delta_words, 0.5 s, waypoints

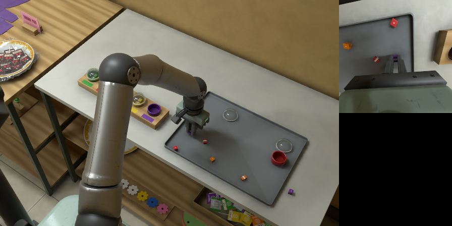R 88 1152 869, 0 100 0, -79 0 61, 11. Base. Camera 1181, 1 77 64, 100 -1 0

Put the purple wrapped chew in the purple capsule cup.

R left 50 up 34 away 34 ccw 34 close 4 B500500500
